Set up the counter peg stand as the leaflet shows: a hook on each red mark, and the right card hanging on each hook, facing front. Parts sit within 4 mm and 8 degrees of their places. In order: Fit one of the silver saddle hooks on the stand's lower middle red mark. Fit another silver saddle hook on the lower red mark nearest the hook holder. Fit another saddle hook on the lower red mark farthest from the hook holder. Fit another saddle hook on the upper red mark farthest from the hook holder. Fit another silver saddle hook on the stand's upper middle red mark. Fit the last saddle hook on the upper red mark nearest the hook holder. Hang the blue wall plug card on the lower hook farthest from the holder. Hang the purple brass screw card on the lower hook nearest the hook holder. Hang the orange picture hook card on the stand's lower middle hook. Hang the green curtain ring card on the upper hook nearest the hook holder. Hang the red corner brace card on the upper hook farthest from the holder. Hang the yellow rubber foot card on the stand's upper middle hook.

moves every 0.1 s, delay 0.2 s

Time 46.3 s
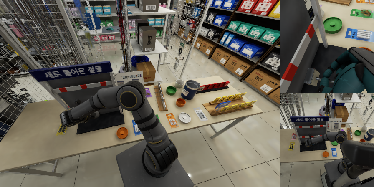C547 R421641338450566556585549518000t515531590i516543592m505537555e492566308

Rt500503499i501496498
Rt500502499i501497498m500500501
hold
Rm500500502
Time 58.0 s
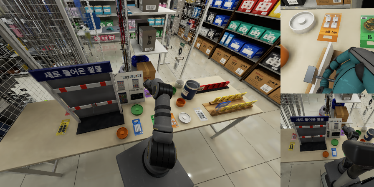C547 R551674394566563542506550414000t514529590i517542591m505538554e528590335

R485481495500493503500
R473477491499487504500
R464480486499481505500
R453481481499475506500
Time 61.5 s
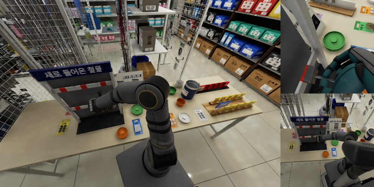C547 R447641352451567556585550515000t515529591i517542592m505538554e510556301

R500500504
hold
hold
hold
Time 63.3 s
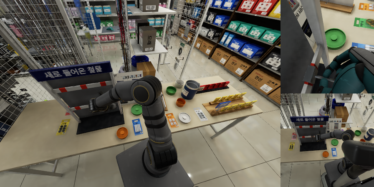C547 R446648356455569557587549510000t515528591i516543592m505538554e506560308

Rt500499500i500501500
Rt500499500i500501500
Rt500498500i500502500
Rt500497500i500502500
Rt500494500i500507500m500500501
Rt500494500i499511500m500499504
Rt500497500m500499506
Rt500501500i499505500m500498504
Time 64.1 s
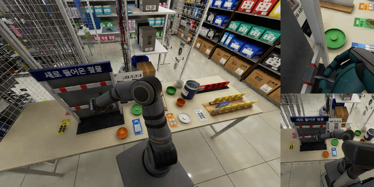C547 R446648356455569557587549510004t515525591i516546592m505538554e506560308

R501499500i499501500m500499505
R504494495i499500500m500500505
R509487489
R517481482501502501500m499502504
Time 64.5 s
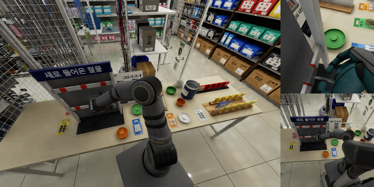C547 R446647356455569557587549510009t515523591i515555592m506536558e506560308

R527480479502507501500m499501501
R542488488503515501500
R556498503504523501500m500500499
R565508519505528502500
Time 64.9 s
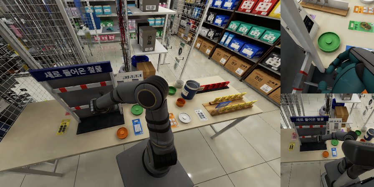C547 R453641349457567560587550507009t515524591i515555592m505537563e512553296

R567513528506531502500
R566515534506531503500
R565516538506531503500
R563516542505531503500e511512531
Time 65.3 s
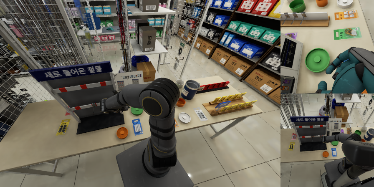C547 R473643355475563574584552484009t515524591i515555592m505537563e514552293

R561517544505531504500e513516537
R559518546505532504500
R558519547505531504500
R557520549505531504500
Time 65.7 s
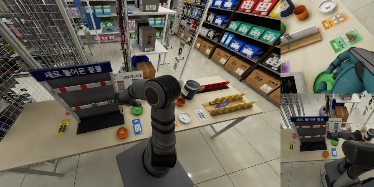C547 R500649371507556582567558454009t515524591i515555592m505537563e519557306

R557521549505531505500
R555522548505530505500
R552522546505529504500
R547522542504526503500
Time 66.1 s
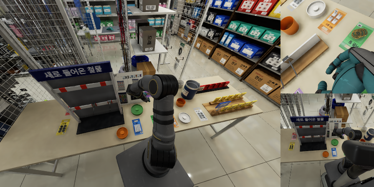C547 R519656386533553578545564438009t515524591i515555592m505537563e522565317

R542522538504523503500
R534522531503519503500
R527521524503515502500
R519520517502510501500
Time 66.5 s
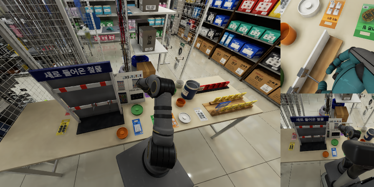C547 R539665403557552564517569429009t515524591i515555592m505537563e526583331

R513519512502506501500
R506513507501503501500
R502506503
hold
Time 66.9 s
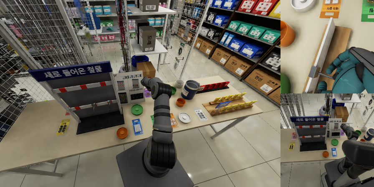C547 R546672408564552557506570429009t515524591i515555592m505537563e527593336

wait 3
R499500500
hold
R499500500
hold
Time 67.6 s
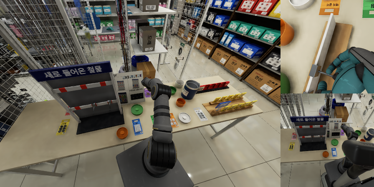C547 R546673409564552557506571429009t515524591i515555592m505537563e527593336

hold
R502508495
R505516490
R508522491500500499500
R508522498e505514504
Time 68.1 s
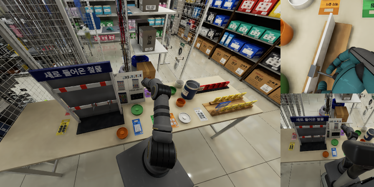C547 R547675408564552557506571429009t515524591i515555592m505537563e527593336

R507519504
R506514508
R503507506
hold
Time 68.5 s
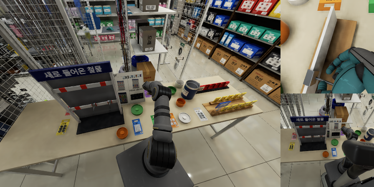C547 R550683408565551557506571429009t515524591i515555592m505537563e529599337

hold
hold
Rt500505500i501495500
hold
Ri501495500
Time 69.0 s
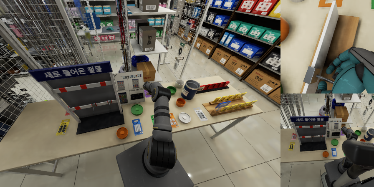C547 R550684408564551557506571430008t515525591i515554592m505537563e528600338

Ri500495500
Rt500497500i500495500
Ri500495500
Ri501495499
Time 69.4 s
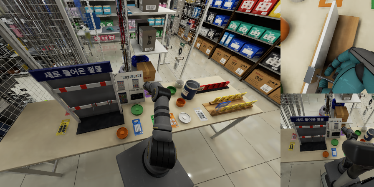C547 R550683409564551557506571430002t515528591i515547592m505537563e528600338

Rt500503499i500498499m500500499
Rt500506498i500497498m500500497
Rt500505500i500498500m501500500
Rt500501500i500500501m500500501
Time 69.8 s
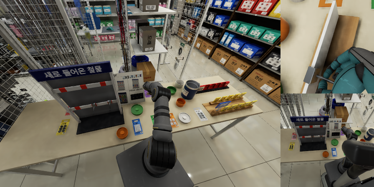C547 R550683409564551557506571430000t515528590i516544591m505537561e528600338

Rt500502499i500499500m500500501
Rt500504498i500497498m500500497
Ri501497498m500500497
R500499500t501505498i501496498
R500497500m500500497
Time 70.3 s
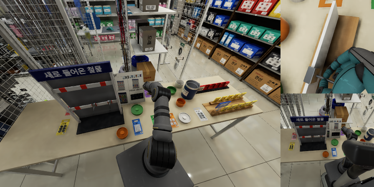C547 R550683409564551557506571430000t515529590i516543591m505537561e528600338

R500492500
R500486500t500504498
R500481500m500500497
R500477500
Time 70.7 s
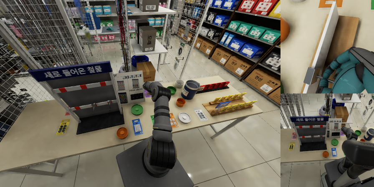C547 R550682409564551557506571430000t515529590i517542591m505537557e529598337

R500479500
hold
hold
hold
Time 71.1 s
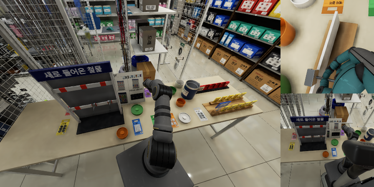C547 R550675409564551557506571430000t514530590i517542591m506537554e529593336

hold
R496492496500498500500
R490484490500496500500
R482479483499493499500
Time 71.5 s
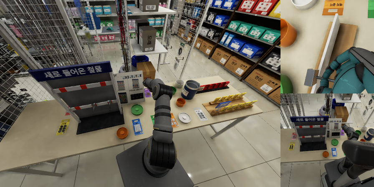C547 R549674408564551557507571430000t514530590i517542591m506537554e529593335

R476478478499490499500
R468476472498487499500
R461474465498484499500
R454473459498482499500
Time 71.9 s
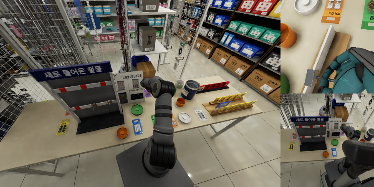C547 R543667402559551563514570430000t514530590i517542591m506537554e528584332

R450472456498480498500e489460465
R447472454498479498500
R445473454498478498500
R444473454498478499500
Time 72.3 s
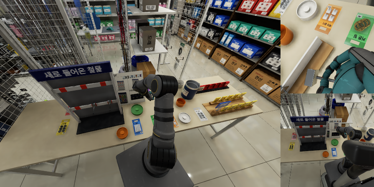C547 R526657388544551574531568434000t514530590i517542591m506537554e524568321

R443474455497479499500
R442474456498479499500
R441475458498479499500
R440476459498479499500
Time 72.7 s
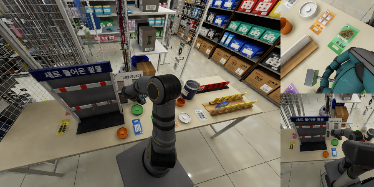C547 R502646370521552583551566445000t514530590i517542591m506537554e518555302

R439477461499479500500t501503499
R437477463499479500500
R435478465499480500500
R434480467499480501500
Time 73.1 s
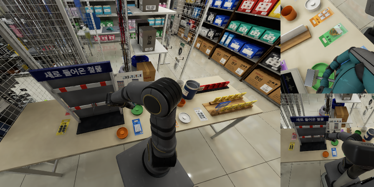C547 R483639357501553585563565458000t514530590i517542591m506537554e515552293

R433483469500481502500e490504509
R432486472500481502500e486507518
R430489474500481502500
R429494476499480502500
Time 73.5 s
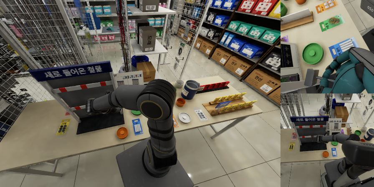C547 R455631344478553582571566476000t515530590i517542591m506537554e510552293

R429499477499480503500
R429504478499479503500
R430509480499479503500
R431514484498478503500
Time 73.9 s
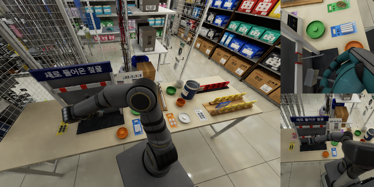C547 R432630336460553575574567491000t515530590i517542591m506537554e503557300

R434517490498479503500
R441519500498481503500
R451518511498485502500
R465514521498490502500
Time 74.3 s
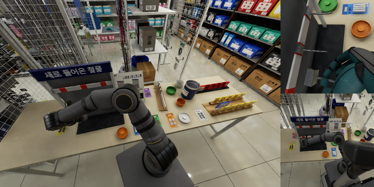C547 R404636330439554559571569510000t515530590i517542591m506537554e486569306

R479510525499494501500e490520511
R490505519
hold
R500499504
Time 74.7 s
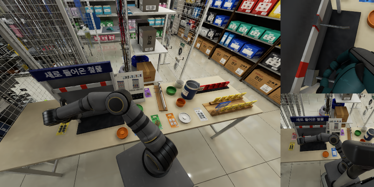C547 R394640336434554552570570515000t515530590i517542591m506537554e481576308

hold
R501499501500500501500
R501499501
hold
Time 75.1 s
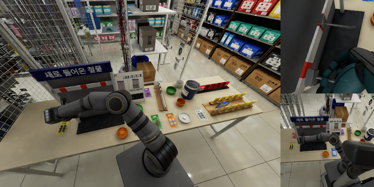C547 R393641337433554552569570516000t515530590i517542591m506537554e481577309

R501499502
R499499508499506499500
R498500515497511498500
R498501517497510498500
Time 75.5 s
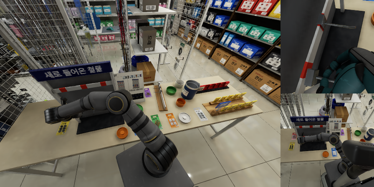C547 R393640337433553552569571516000t515530590i517542591m506537554e481577310

R498501515
R500500509
R500500504
hold
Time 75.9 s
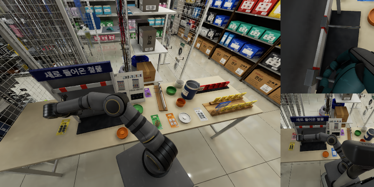C547 R392641343440556557572570506000t515530590i517542591m506537554e477582309

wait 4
R502499501
hold
hold
hold
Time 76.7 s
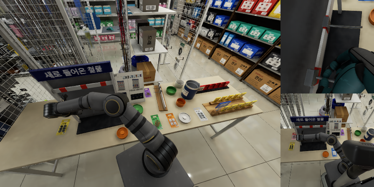C547 R392641343440556557571570507000t515530590i517542591m506537554e477582310

hold
R500501501500501500500
R500504501
R500508500
R501510500
R501512500
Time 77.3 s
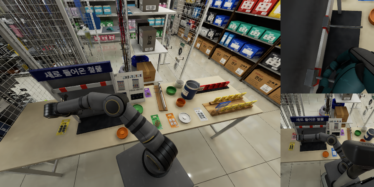C547 R392642344440556557572570506000t515530590i517542591m506537554e477583310

R501511500
R501509500
R501505500
hold
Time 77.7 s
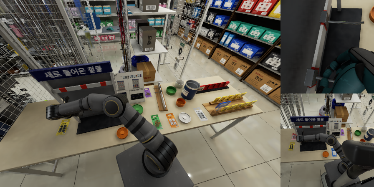C547 R392646343440556557572570506000t515529590i517542591m506537554e476584310

Rt502504499i501496497
hold
hold
Rt500502499i499498498
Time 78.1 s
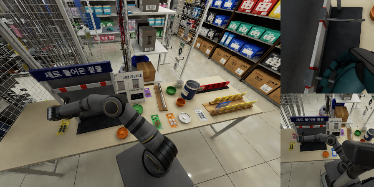C547 R392647343440556557572570506000t515529590i517542591m506537554e476584310

R501499501t499500500i499500500
Rt499499499i499501500
Rt500498500i500502501
Rt500498499i500502500
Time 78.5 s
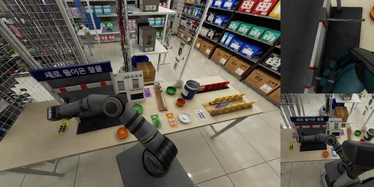C547 R392647343440556557572570506000t515528591i517543591m506537554e476584310

Rt500497500i500503500
Rt499493501i499511500m500500503
Rt499496500i498510500m500500505
Rt500499500m500499506
Rm500500505
R504497498m500500506
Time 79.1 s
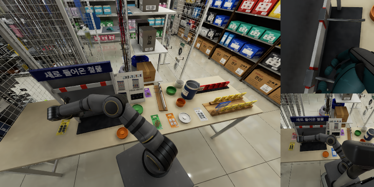C547 R392647343440556557572570506009t514523591i516552591m506537556e476584310

R509492492m499500504
R515484484500501500500m499501504
R521478476500503500500m500501500
R529474474500507501500e521472494
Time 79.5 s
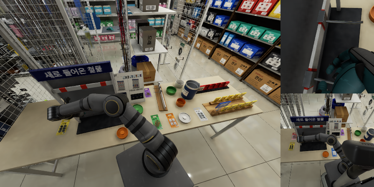C547 R394645341440556557571570506009t515524591i515555591m505536563e479580310

R539471477500512503500m500500499
R549472485499517504500
R555476493499521504500
R559482501499522503500
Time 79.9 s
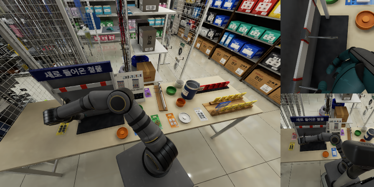C547 R405636333445554563570572499009t515524591i515555591m505537563e488569307

R560486507499523503500
R561491512499522503500
R561496516499522502500
R561502519499521501500
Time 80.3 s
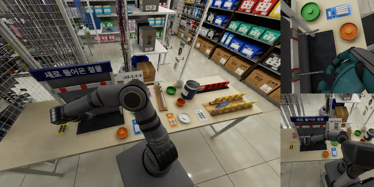C547 R424630333458553574565575483009t515524591i515555591m505537563e498560303

R560506521499520501500
R559510523499519500500
R558512524498517500500
R557515526498516500500
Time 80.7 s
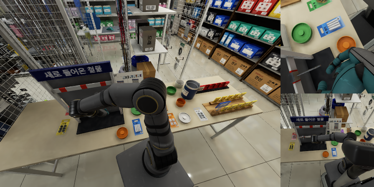C547 R449630340479552583555576466009t515524591i515555591m505537563e511552292

R556516528499516500500
R554518529499515499500
R552518531499515499500
R551519533499514499500e510504519
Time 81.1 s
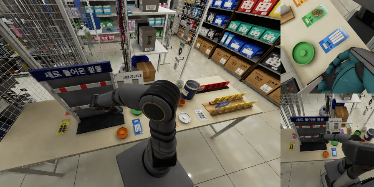C547 R467635348494554584547576455009t515524591i515555591m505537563e514551289

R551520534499514499500
R550520535499513499500
R548520537499513499500
R547519539499513499500
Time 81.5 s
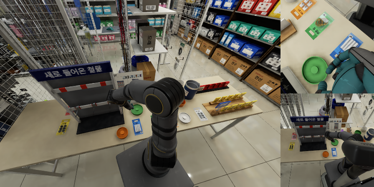C547 R486642360510555583539575446009t515524591i515555591m505537563e517552294

R546520540500513499500
R545519542500513498500
R543518543500513498500
R542518545500513498500
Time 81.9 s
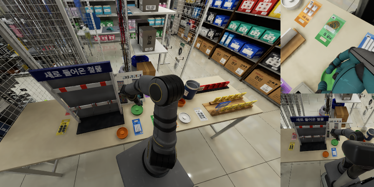C547 R504650373524556579531573439009t515524591i515555591m505537563e521557305

R542517546501512499500
R540517547501512499500
R539517548501512498500e511537533
R538518549501512498500
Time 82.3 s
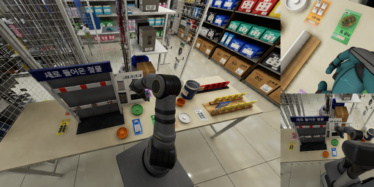C547 R522657391539555574521573434009t515524591i515555591m505537563e526568321

R538519550501512498500
R535519548501511499500
R530519544501510499500
R524519537501508499500
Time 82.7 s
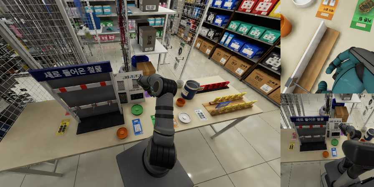C547 R536664408551554566512572432009t515524591i515555591m505537563e528585333

R518520528501506499500
R511517518501503499500
hold
hold
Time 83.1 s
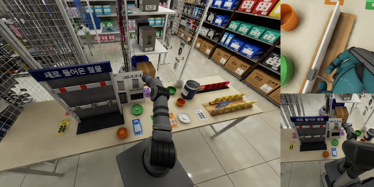C547 R545670420558554561506572431009t515524591i515555591m505537563e526601338

hold
hold
hold
hold
R499500500
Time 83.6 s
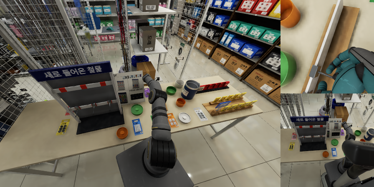C547 R546673422559553561506573432009t515524591i515555591m505537563e525606339

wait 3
R502508496
R504517492
R506523494
R507523499
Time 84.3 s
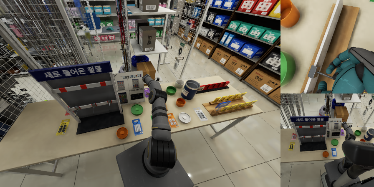C547 R546674421559553561506573432009t515524591i515555591m505537563e525606339

R506519506
R504514508501500500500
R502507506
hold
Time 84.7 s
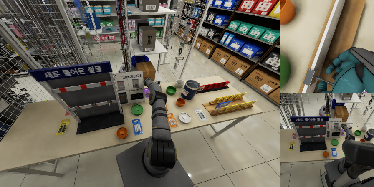C547 R549683422559553561506573432009t515524591i515555591m505537563e525613339

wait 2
Rt500503500i500497500
Rt500505500i500495500
hold
Ri500495500
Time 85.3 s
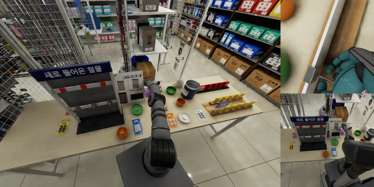C547 R549683422559552562506573432007t515525591i515553592m505537563e525614340

Ri501495500
Rt500496500i501495500
Rt500496500i501495500
Rt500499500
